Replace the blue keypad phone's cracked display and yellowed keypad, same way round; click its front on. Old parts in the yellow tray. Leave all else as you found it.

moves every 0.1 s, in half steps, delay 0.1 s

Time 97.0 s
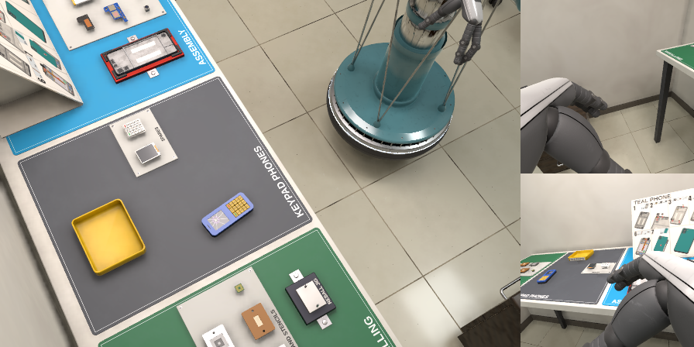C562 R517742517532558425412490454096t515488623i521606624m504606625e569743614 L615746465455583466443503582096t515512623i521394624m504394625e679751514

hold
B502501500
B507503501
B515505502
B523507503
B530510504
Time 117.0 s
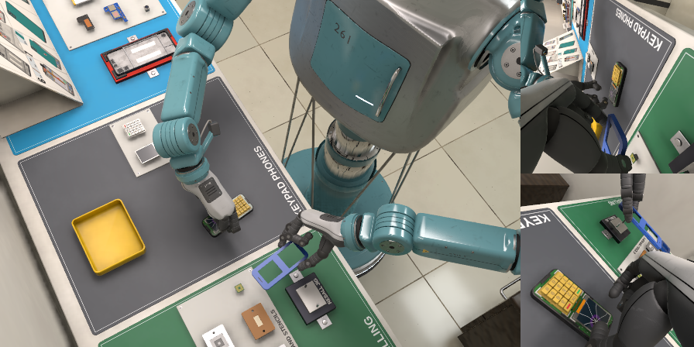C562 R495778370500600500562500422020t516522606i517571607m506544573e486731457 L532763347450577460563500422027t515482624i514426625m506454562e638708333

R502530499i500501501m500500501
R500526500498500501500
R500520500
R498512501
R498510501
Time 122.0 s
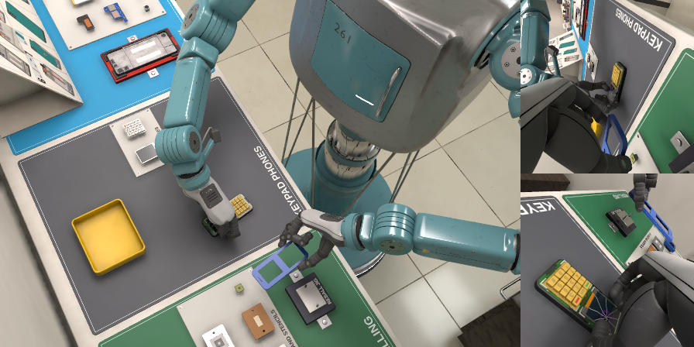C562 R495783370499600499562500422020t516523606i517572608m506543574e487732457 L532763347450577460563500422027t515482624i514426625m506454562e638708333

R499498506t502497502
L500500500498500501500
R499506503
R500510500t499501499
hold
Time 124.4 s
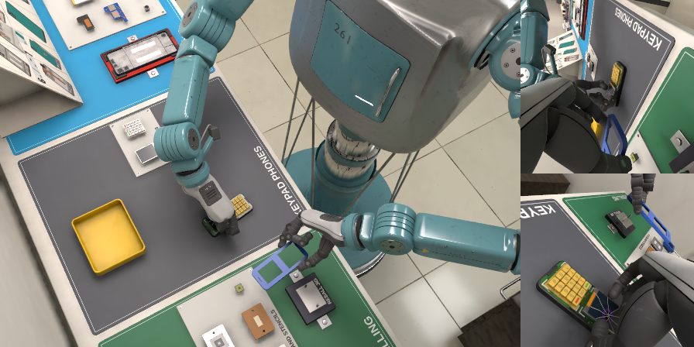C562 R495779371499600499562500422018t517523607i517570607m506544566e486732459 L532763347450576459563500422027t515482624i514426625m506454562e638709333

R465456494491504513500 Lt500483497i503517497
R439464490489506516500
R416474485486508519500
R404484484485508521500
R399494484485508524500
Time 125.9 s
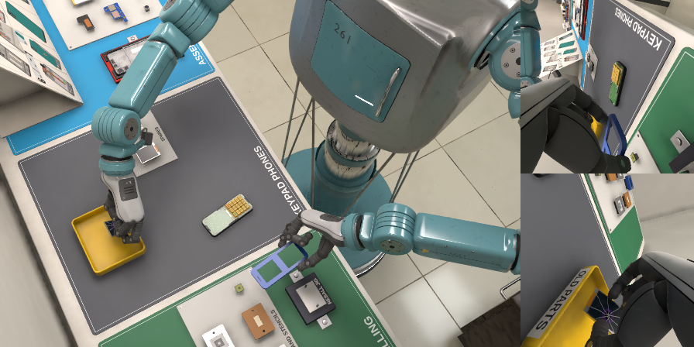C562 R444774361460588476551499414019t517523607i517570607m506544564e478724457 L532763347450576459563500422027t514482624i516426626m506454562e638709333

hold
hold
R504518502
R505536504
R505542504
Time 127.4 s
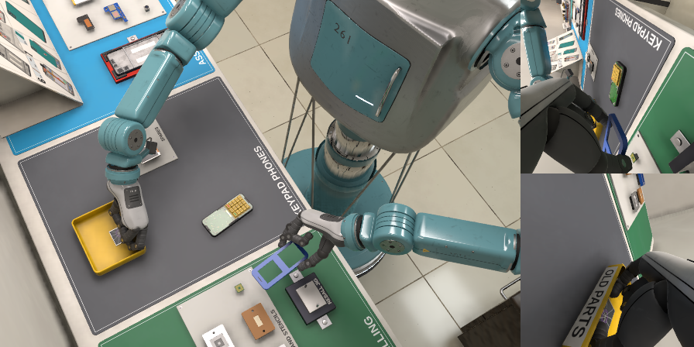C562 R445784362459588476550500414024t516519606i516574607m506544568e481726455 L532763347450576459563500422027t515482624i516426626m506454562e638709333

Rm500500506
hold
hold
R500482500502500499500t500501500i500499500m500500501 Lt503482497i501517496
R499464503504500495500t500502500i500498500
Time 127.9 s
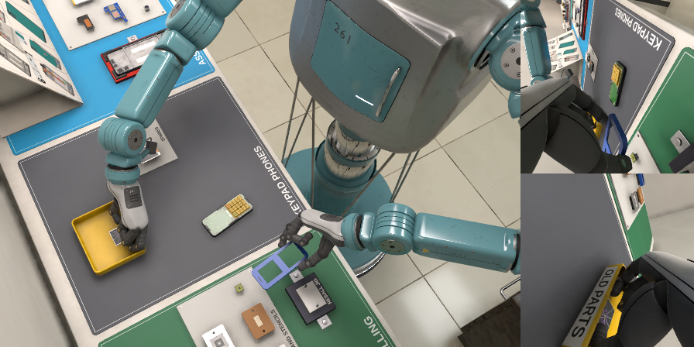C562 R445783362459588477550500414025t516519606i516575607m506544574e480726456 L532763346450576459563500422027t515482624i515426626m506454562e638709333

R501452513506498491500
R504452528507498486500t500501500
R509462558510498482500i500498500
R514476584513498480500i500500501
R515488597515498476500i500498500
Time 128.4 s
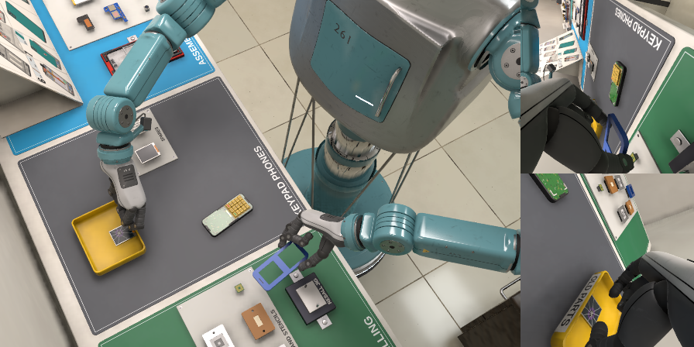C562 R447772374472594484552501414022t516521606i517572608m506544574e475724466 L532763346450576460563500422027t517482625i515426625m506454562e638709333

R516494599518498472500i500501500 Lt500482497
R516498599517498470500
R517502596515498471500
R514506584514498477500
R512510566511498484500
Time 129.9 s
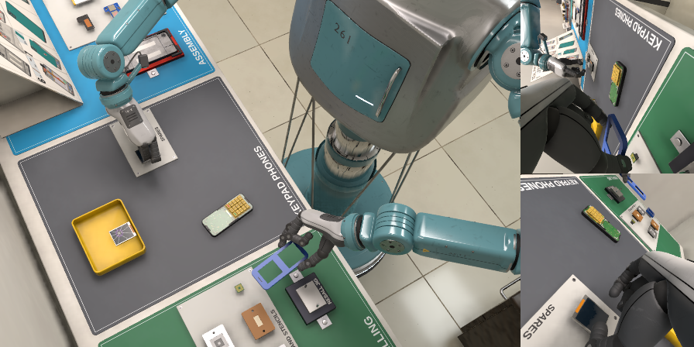C562 R454777409501600500553500416023t516521606i517573608m506544574e473725489 L532763347450576459563500422027t515482624i515426625m506454562e638709333

R504526502
R501522502
R500518500
R500514500
hold
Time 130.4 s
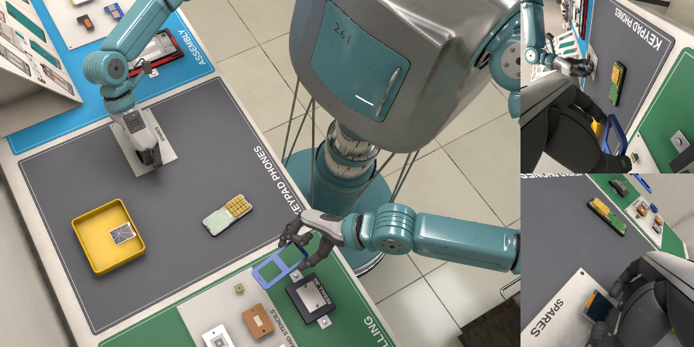C562 R455782409499600500553500415023t516521606i517573608m506544574e474726488 L532763346450576459563500422027t515482624i515426625m506454562e638709333

hold
hold
Rt501505500i501495500
hold
Ri500495500
Rt500499500i500499500
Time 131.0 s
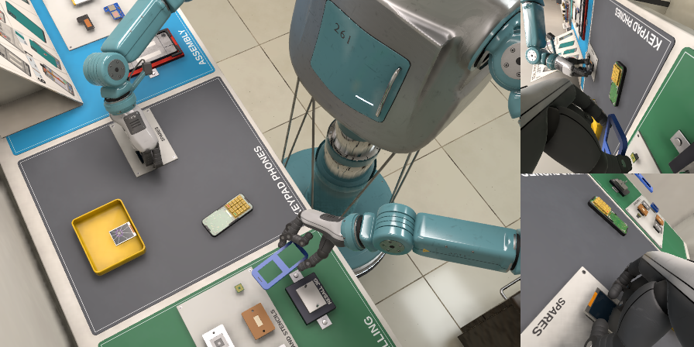C562 R455782409499600500553500415018t517523607i517570608m506544574e474727489 L532763347450576459563500422027t515482624i515426625m506454562e638709333

Rt499500499i500497499m500500499
Rt500502498i501496498m500500497
Rt500503499
Rt500504499m500500497
Rm500500497
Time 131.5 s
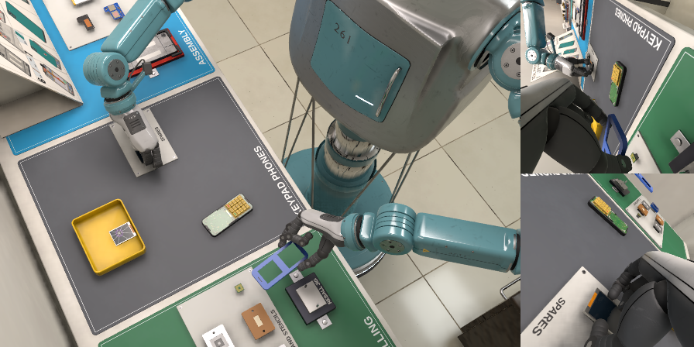C562 R455783409499600500553500415018t517523607i517569608m506544571e474727489 L532763347450576459563500422027t515482624i515426625m506454562e638709333

Ri500496499m500500497
Rm500500497
R500496500
R500490500m500500497
R502480496
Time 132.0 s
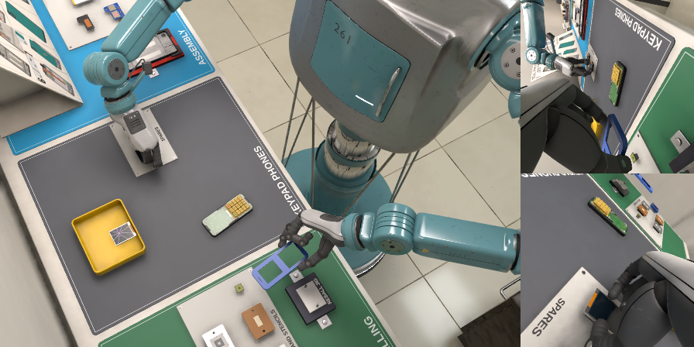C562 R455782409499600500553500415018t517523607i517570608m506544567e474726489 L532763347450576459563500422027t515482624i515426625m506454562e638709333

R510470489500498500500
R525466477500496500500
R547470455500494500500
R564476437500494500500
R573484429500492500500
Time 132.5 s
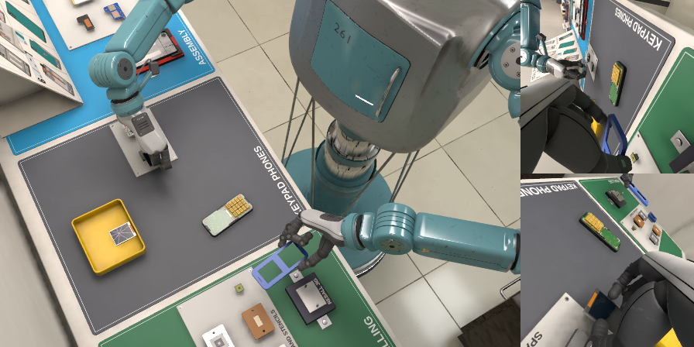C562 R464774400499600500556500417018t517523607i517570608m506544565e474726484 L532763347450576459563500422027t515482624i515426625m506454562e638709333

R576492430500492500500
R577496427500492500500
R575500428499492498500
R571502430499492498500
R565504439498494501500
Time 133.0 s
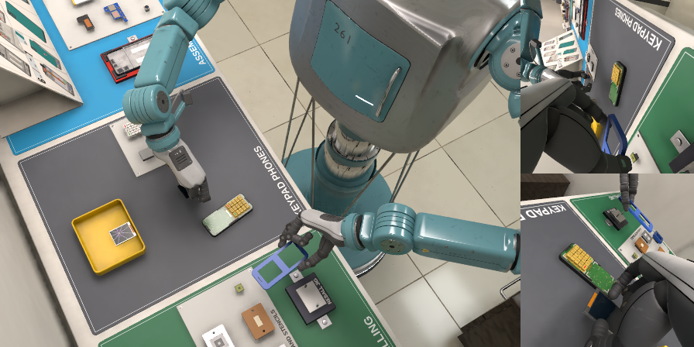C562 R484773381500600500562500421018t517523607i517570608m506544565e479729467 L532763346450576459563500422027t515482624i515426625m506454562e638709333

R555506448498496501500
R542512461500498500500
R531514470500498500500
R520514480
R510512489
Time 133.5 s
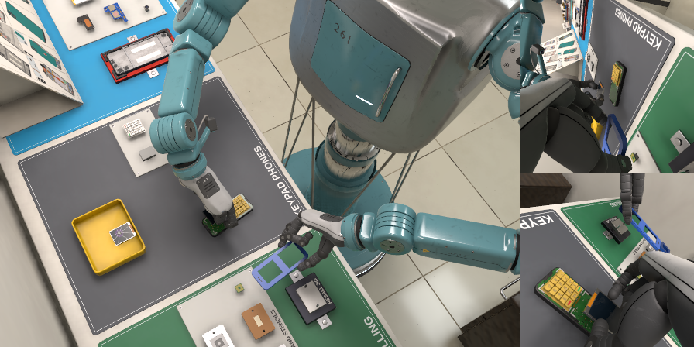C562 R495776371499600500564501423018t517523607i517570608m506544565e484731458 L532763347450576459563500422027t515482624i515426625m506454562e638709333

R503508498
hold
hold
hold
R498516501
R498530501501500497500
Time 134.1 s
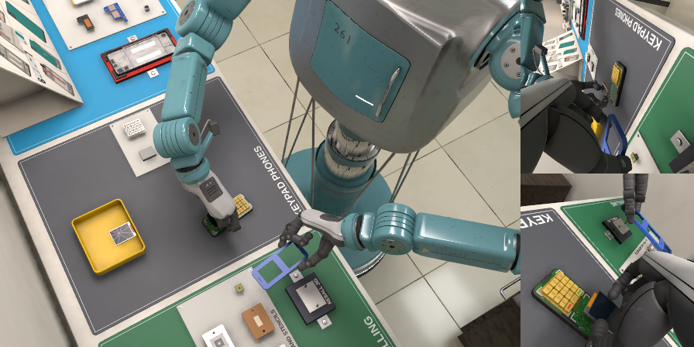C562 R495777370499600500564500423018t517523607i517570608m506544565e485731458 L532763347450576459563500422027t515482624i515426625m506454562e638709333

R500528500
R500518500
R500512500
R500508500
R500504500
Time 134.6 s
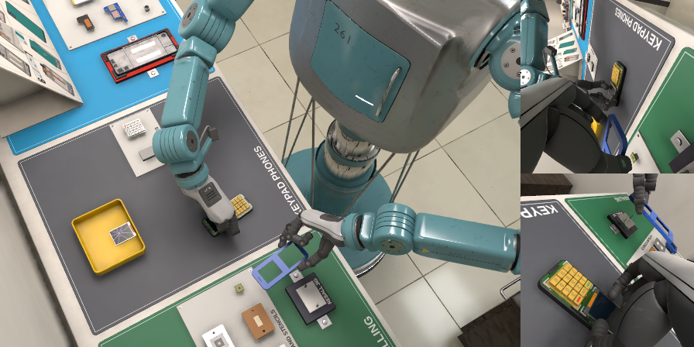C562 R495783371500600500564500423018t517523607i517570608m506544565e487732457 L532763347450576459563500422027t515482624i515426625m506454562e638709333

Rt500502499i501496499m500501499
Rt500501500i500499500m500501500
Rt500499500i500501500m500499500
Rt500498500i500502500m500499501
Rt500497500i500503500
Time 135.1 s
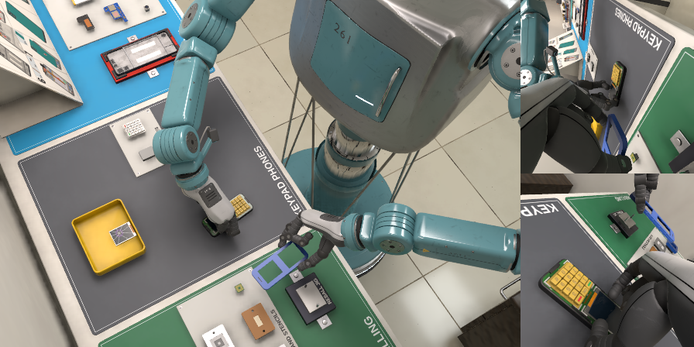C562 R495783371500600500564500423019t517523607i517570608m506544565e487732457 L532763347450576459563500422027t515482624i515426625m506454562e638709333

Rt499497500i499503500
Rm500500502
hold
Ri500501500
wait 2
R501482502499500503500 Lt502482497
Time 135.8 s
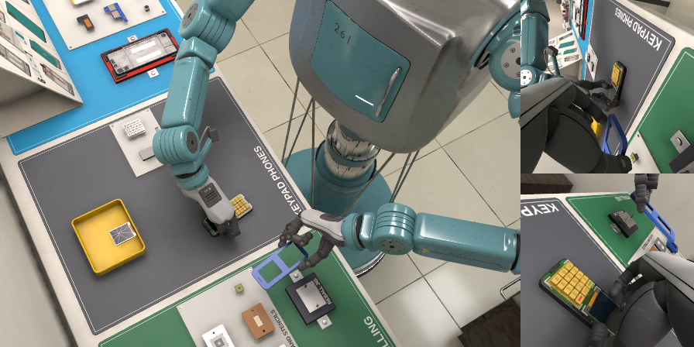C562 R495783371500600500564500423024t516519607i516574608m506543567e487732457 L532763347450576459563500422027t515482624i515426625m506454562e638709333

R502464503495500508500i500499500m500500507
R507460507490500514500t500502499i500497499m500500506
R514466510484500520500t500501500i500499500m500500506
R515480512479500523500
R516494514479500526500i500501500
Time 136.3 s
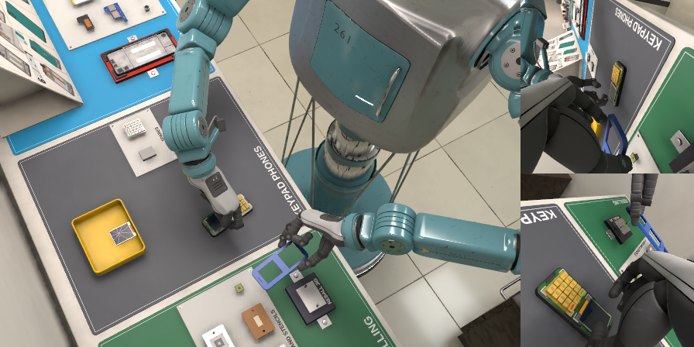C562 R496775372488599491564501423022t516520606i517572608m506543574e485734465 L532763347450576459563500422027t515482624i515426625m506454562e638709333

R519502514479500526500
R519502514479500526500
R517504515479500526500
R519504514479500526500
R519506514479500526500
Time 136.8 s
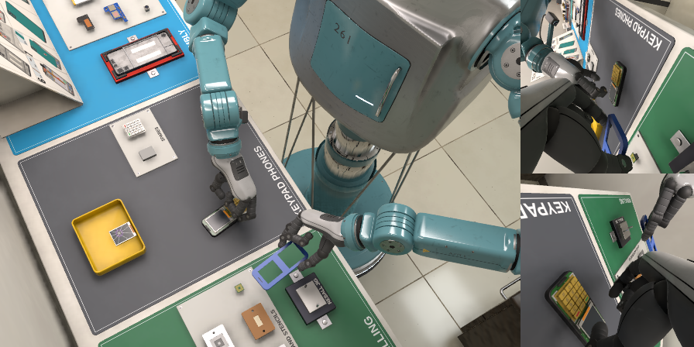C562 R500775375466590472563500423022t516521607i517573607m506543575e489739477 L532763347450576459563500422027t515482624i515426625m506454562e638709333

R518504512479500526500
R515504512480500525500
R514504510484500520500
R507502507490500511500
R501500502
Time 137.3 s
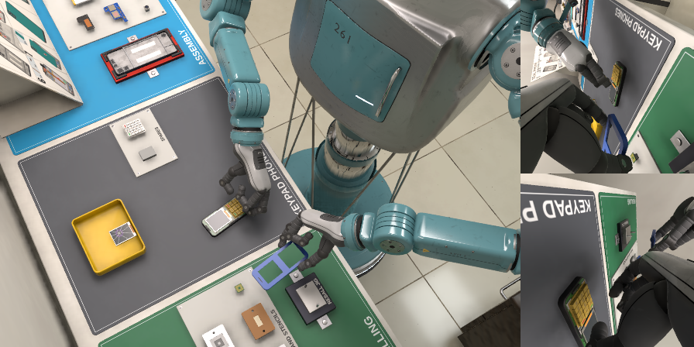C562 R504776378449575458564500423022t516521607i517573607m506543575e496743485 L532763347450576459563500422027t515482624i515426625m506454562e638709333

hold
hold
R500512500
R499524503503502501500
R499528503
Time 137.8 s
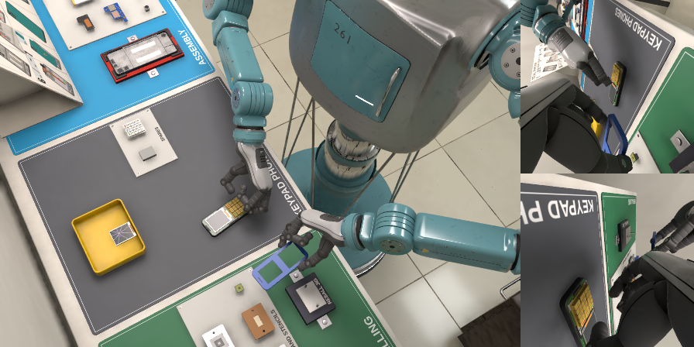C562 R504777378448574457563500423022t516521607i517573607m506543575e497744485 L532763347450576459563500422027t515482624i515426625m506454562e638709333

R500524500
R500518500
R500514500
hold
hold
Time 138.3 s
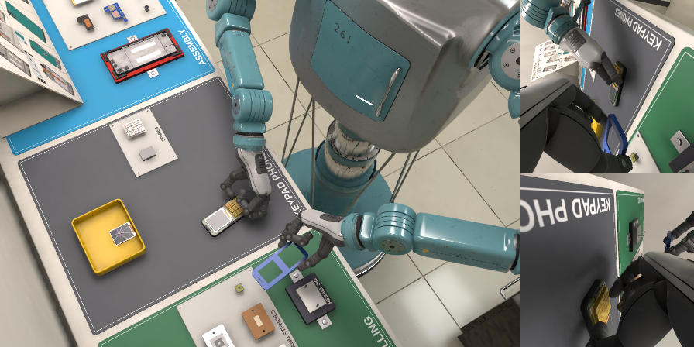C562 R503782378448574459563501422022t516521607i517573607m506543575e498744486 L532763347450576459563500422027t515482624i515426625m506454562e638709333

Rt501503500i500498500
Rt501505500i500495501
hold
Ri500498500
R500502500t500500499m500500499
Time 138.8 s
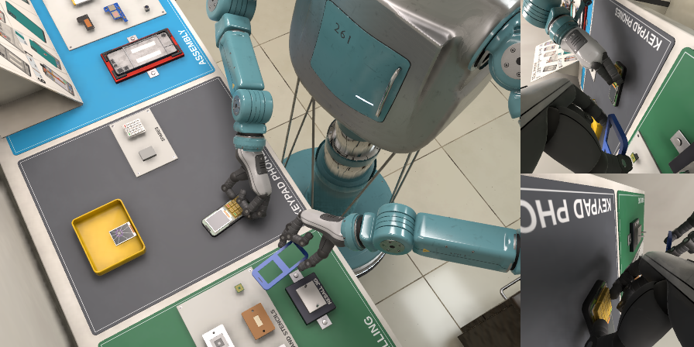C562 R504782378448574458563501422019t517523606i517570608m506543574e498744486 L532763347450576459563500422027t515482624i515426625m506454562e638709333

Rt500502498i501496498m500500497
hold
Rt501503499i501495499m500500497 Lt500482497
Rm500500497
Rt500503499m500500497
Rm500500497
R500500500
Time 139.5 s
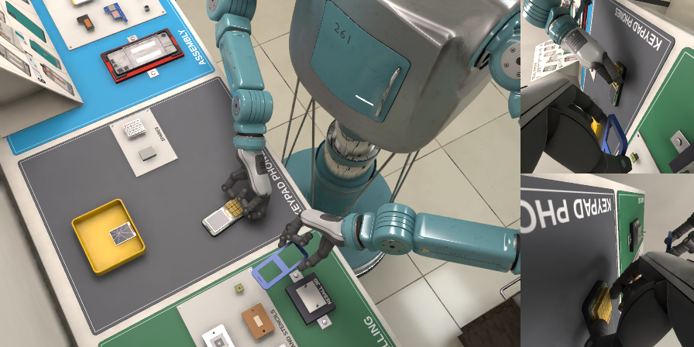C562 R504782378448574458563501422018t517523606i517570608m506543568e498744485 L532763347450576459563500422027t514482625i515426625m506454562e638709333

R500492500m500500497
R498482501
R492466498500502500500t500502499i501497498m500501498
R481458493500504500500i500497499m500501500
R451462484500506500500m500500501
R421474473500506500500m500500502
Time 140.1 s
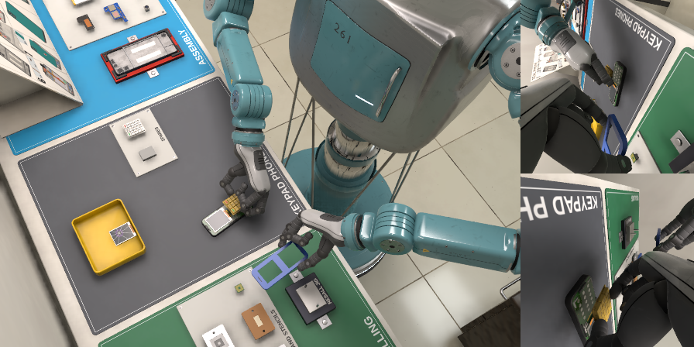C562 R501775377447574459561501421019t517523606i517570608m506544566e494742483 L532763347450576459563500422027t514482625i515426625m506454562e638709333

R400484467500506500500
R393490464500506500500
R391494463500506500500
R389496465500506500500
R389498465500506500500
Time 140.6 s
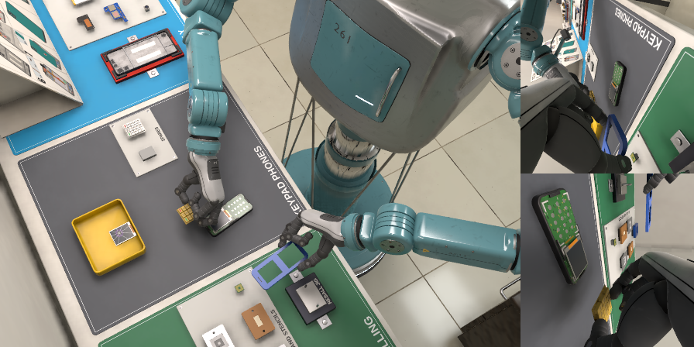C562 R473772368445575463557501418019t517523606i517570608m506544568e482733475 L532763346450576459563500422027t514482625i515426625m506454562e638709333

R391500463498506501500
R393500464498506501500
R397502466500506500500
R409504470500506500500i501496498
R427508476
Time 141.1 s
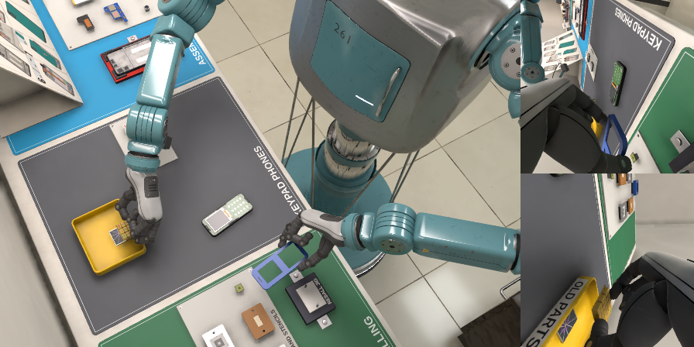C562 R445772358443575466552501415019t517523606i517570608m506544568e475723461 L532763347450576459563500422027t514482625i515426625m506454562e638709333

R446512483500504500500t500503499m500500499
R459514488i501495498m500500498
R477512494i501496498
Rt499501500i500497499
R500500500m500500501
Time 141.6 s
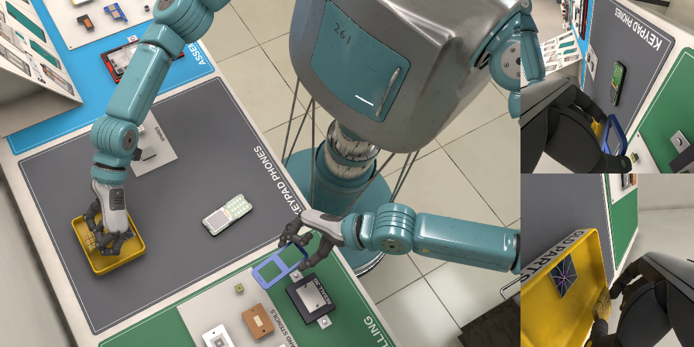C562 R433775355442575467550501413019t517523607i517570608m506544566e476719453 L532763346450576459563500422027t514482625i515426625m506454562e638709333

hold
R500504500t500502499m500500502 Lt502482497
R500518500
R500530500498500501500
R501534502
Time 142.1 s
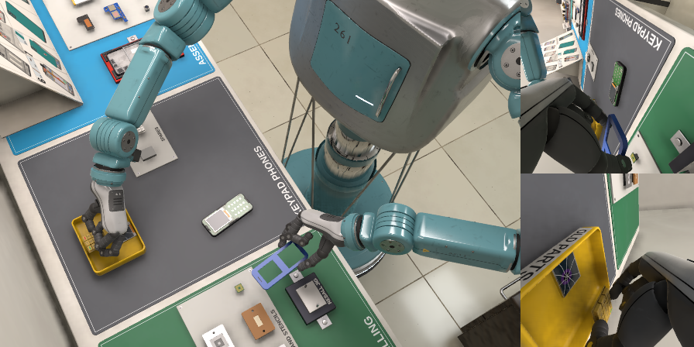C562 R433777355442574467550501414019t516523607i517570608m506544568e477720452 L532763347450576459563500422027t515482625i515426625m506454562e638709333

R501532502
R500524500
R500516500i500498499
R500508500t500501500i500499500
Rt500499500i500501500
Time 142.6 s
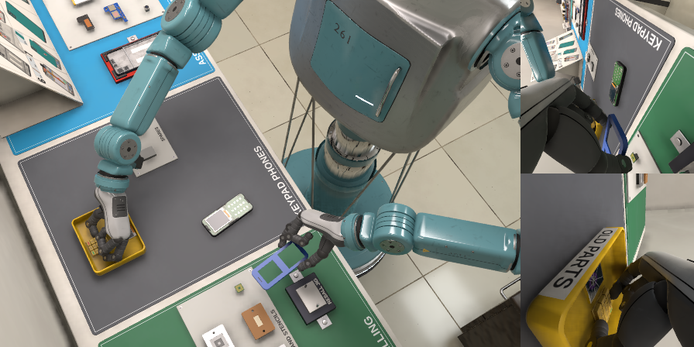C562 R434783355442574466550500413019t516523607i517570608m506544568e480721449 L532763346450576459563500422027t515482625i515426625m506454562e638709333

Rt500498500
R500500500t500497500i500502500
Rt500497500i500504500m500500501
Rt500497500m500500503
Rm500500504
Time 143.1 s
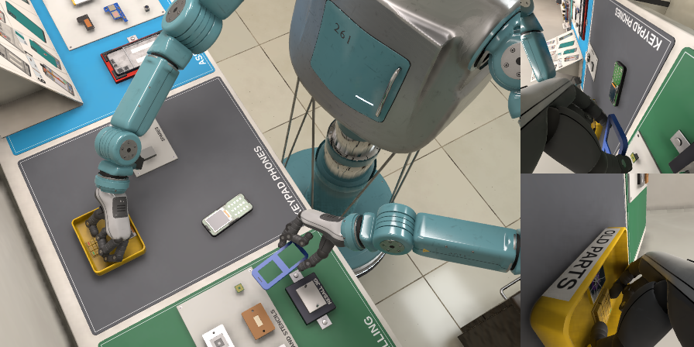C562 R433784355442574466550500413024t516520607i517573608m506544568e480721449 L532763347450576459563500422027t515482625i515426625m506454562e638709333

Ri499502500
hold
hold
hold
R500484500501500497500t500501500m500500502
R499466503502500496500t500502500i500498500
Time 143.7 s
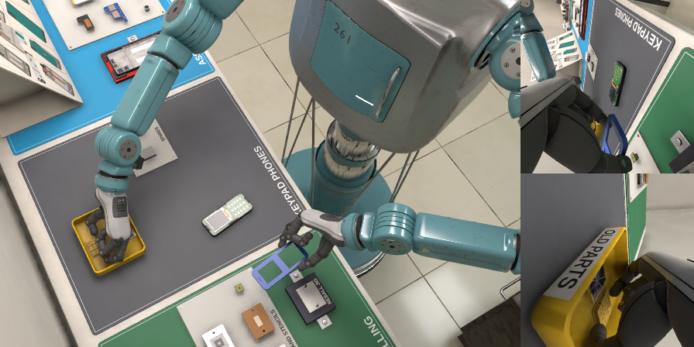C562 R434782355442574466550500413026t516518607i516575608m506544572e479721450 L532763346450576459563500422027t515482625i515426625m506454562e638709333

R500454512505500492500t500503499
R504454528505500490500t500504499i501496499m500500497
R509464558507500488500t500500499i500499500m500500501
R513478587507500486500t500501500i500497499m500499500
R515486600509500485500t500499500i500501500m500500502e468494602
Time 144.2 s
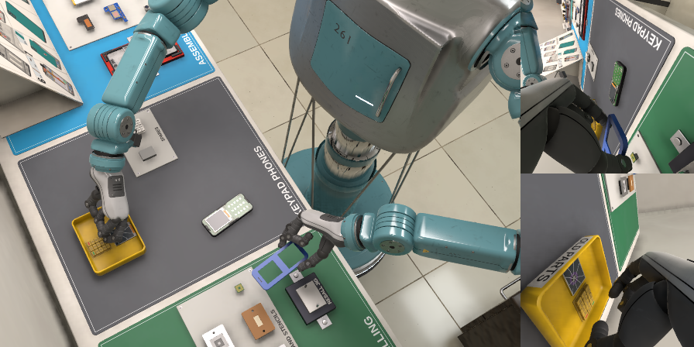C562 R435773367449581471550500413022t517521606i517572607m506544573e471719466 L532763346450576460563500422027t515482625i515426625m506454562e638709333

R515490605510498482500m500500501
R518496605510498482500
R518500605510500482500
R515500605510500482500
R515500605510500482500
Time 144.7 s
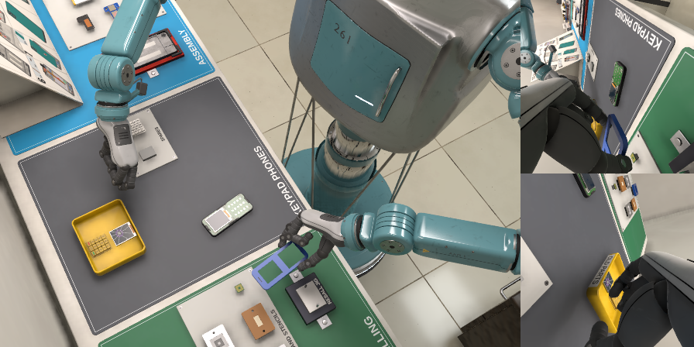C562 R440771395462590478550500413022t517521606i517573607m506544574e466716491 L532763347450576460563500422027t515482625i515426625m506454562e638709333

R516500602508500483500
R514502596509500485500
R512506581509498487500
R509510566507498488500
R506514551505500492500
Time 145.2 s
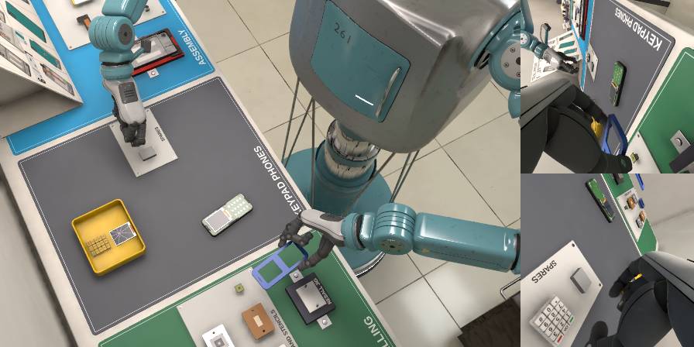C562 R444773419474595485551500414022t517521606i517573607m506544574e467709509 L532763347450576459563500422027t515482625i515426625m506454562e638709333

R505514537503500493500
R504514521
R501512509
hold
R500502500
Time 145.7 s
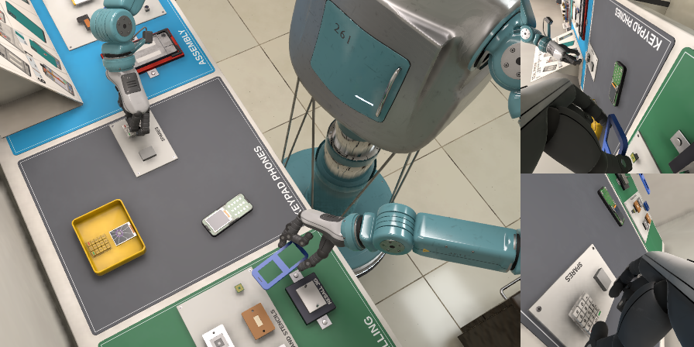C562 R445776424477596486551499414022t517521606i517573607m506544574e469708512 L532763346450576459563500422027t515482625i515426625m506454562e638709333

R500502500
hold
R500502500
R500512500501502502500
R501522502499504503500
R501526502
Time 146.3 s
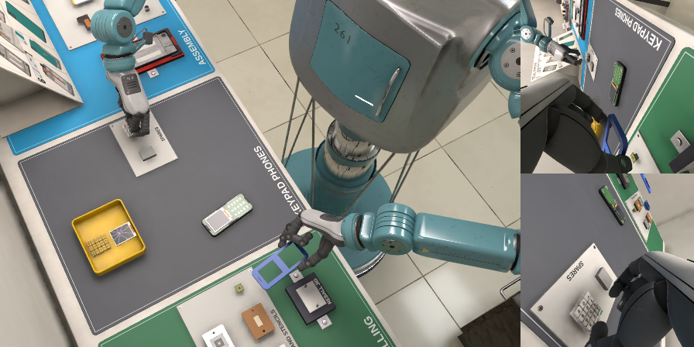C562 R445778424476596486550500413022t517521606i517573607m506544574e469709512 L532763347450576459563500422027t515482625i515426625m506454562e638709333

R501524502
R500518500
R500514500
R500508500
hold
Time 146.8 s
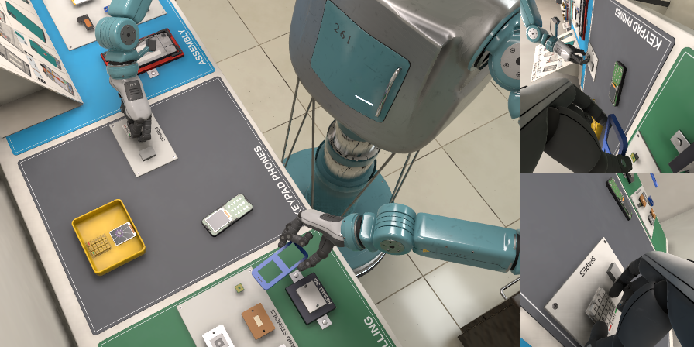C562 R445783424476596486549500413022t517521606i517573607m506544574e470711511 L532763347450576459563500422027t515482625i515426625m506454562e638709333

hold
R500500500t500502500i500498500
Rt500505500i500495500
hold
Rt500502500i500498500
Rt500501499m500500499
Rt500503499i500497499m500500497
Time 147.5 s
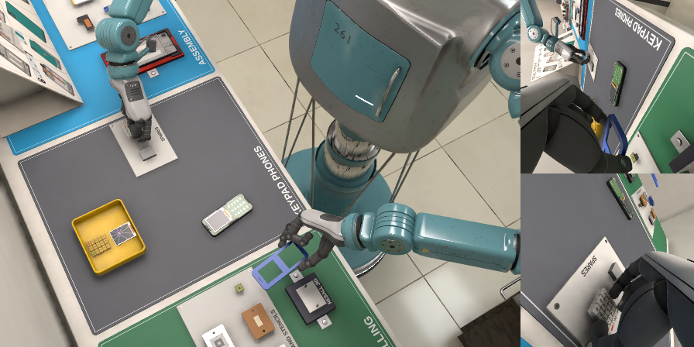C562 R445783424476596486549500413019t516523606i517571608m506544574e470711511 L532763347450576459563500422027t515482625i515426625m506454562e638709333

hold
Ri501496499m500500497
Rm500500497
Rm500500497
Rm500500497
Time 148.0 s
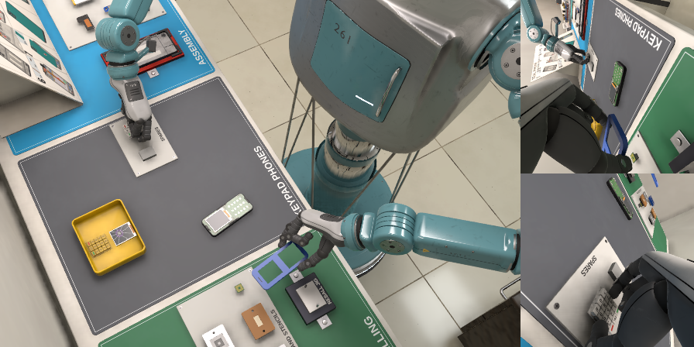C562 R445783424476596486549500413019t516523606i517571608m506544569e470711511 L532763347450576459563500422027t515482625i515426625m506454562e638709333

R500500500
R500492500m500500497
R502484499
R511472491500498500500
R525466479500494500500
R549466461500494500500
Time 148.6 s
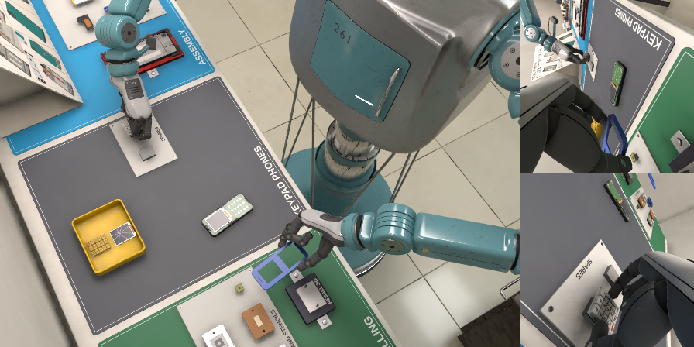C562 R447778423476596486550500413019t516523607i517570608m506544565e469710512 L532763347450576459563500422027t515482625i515426625m506454562e638709333

R570472446500494500500e492504477
R584480434500494500500
R586486430500494500500
R589494431500494500500
R589498431500492500500
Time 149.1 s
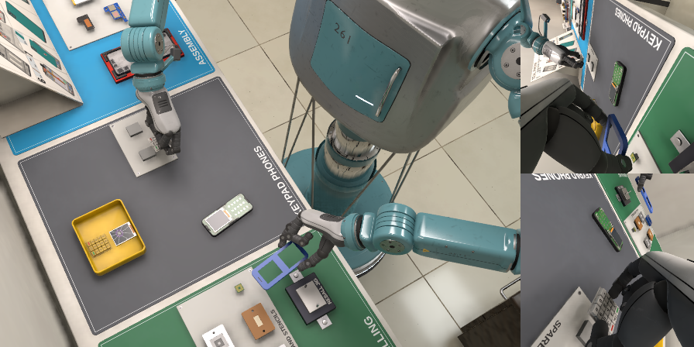C562 R466773408476596485555501416019t516523607i517570608m506544565e468715502 L532763346450576459563500422027t515482625i515426625m506454562e638709333

R590500430499492498500
R589500431499494498500
R587500432500494500500
R585500433498494501500
R573504443498494501500
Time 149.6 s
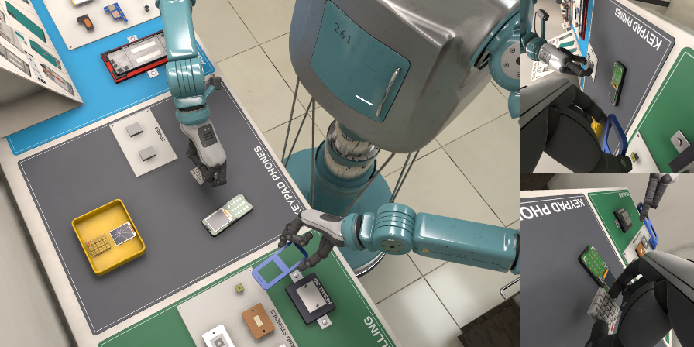C562 R490773389477596483560500420019t516523607i517570608m506544565e474726483 L532763347450576459563500422027t515482625i515426625m506454562e638709333

R559508455
R547512465500496500500
R535516473
R521516484t501504499m500501499
R508512495
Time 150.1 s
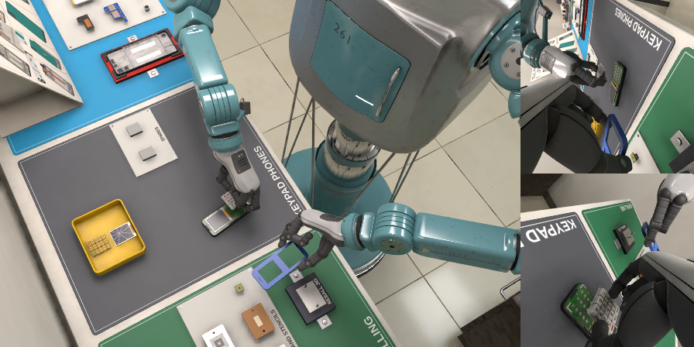C562 R504776378478596482563500422019t516523607i517570608m506544565e479731473 L532763346450576459563500422027t515482625i515426625m506454562e638709333

R502506499
R500502500
hold
hold
R499512503
R499524503
